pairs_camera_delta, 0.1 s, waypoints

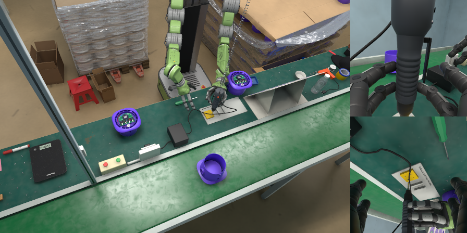R 98 -109 1550, 45 52 72, 8 -83 55, 126, tips 18 -74 147, 18 74 147, -18 74 147, -18 -74 147. L 243 -85 1564, -27 81 -52, -96 -28 5, 65, tips 18 57 149, 18 -25 146, -18 -25 145, -18 19 146. Base. Camera 1400, 8 -54 -84

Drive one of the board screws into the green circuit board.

R: position x=+0 y=+1 z=+0 thumb thumb_x=+0 thumb_y=+0 thumb_z=+0 index index_x=+0 index_y=+0 index_z=+0 middle middle_x=+0 middle_y=+0 middle_z=+0 ring ring_x=+0 ring_y=+0 ring_z=+0 | L: position x=+0 y=-2 z=-5 rotation rx=+0.2 ry=+0.1 rz=+0.0 grip=-14 thumb thumb_x=+0 thumb_y=+1 thumb_z=-1 index index_x=+0 index_y=+12 index_z=-3 middle middle_x=+0 middle_y=+47 middle_z=-28 ring ring_x=+0 ring_y=-48 ring_z=-34 | base forward=+1 left=+0 turn_left=+0.0
